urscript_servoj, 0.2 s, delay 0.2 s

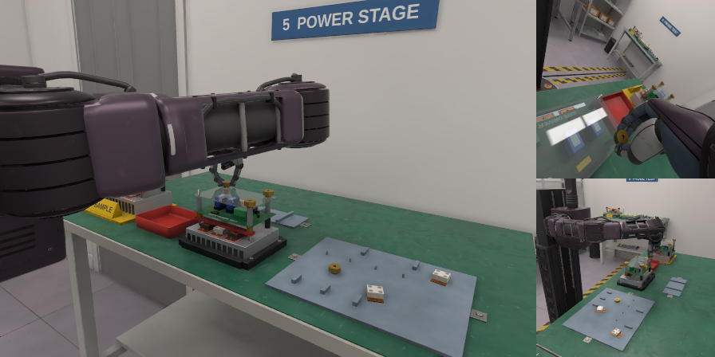R joints 95 17 -93 66 129 -75 -68, 520 38 125, -1 1 -100, -38 93 1, 13, tips 10 27 104, 20 53 105, 5 53 104, -8 36 47, -18 35 43. Torso joints 564. Base. Camera -59 -476 324, 80 55 -24, 57 -82 2
servoj([1.6524, 0.2957, -1.6229, 1.1450, 2.2539, -1.3047, -1.1900])
rq_move(213)
set_thumb([0.010, 0.027, 0.104])
set_index([0.020, 0.053, 0.105])
set_middle([0.005, 0.053, 0.104])
set_ring([-0.008, 0.036, 0.047])
set_little([-0.018, 0.035, 0.043])
set_torso([0.564])
set_base([0.000, 0.000, 0.0000])

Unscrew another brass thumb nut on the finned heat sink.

servoj([1.6840, 0.3724, -1.6648, 1.3074, 2.1819, -1.1195, -0.9226])
rq_move(195)
set_thumb([0.009, 0.023, 0.104])
set_index([0.021, 0.056, 0.105])
set_middle([0.005, 0.056, 0.104])
set_ring([-0.009, 0.036, 0.047])
set_little([-0.018, 0.034, 0.043])
set_base([0.000, 0.000, -0.0002])
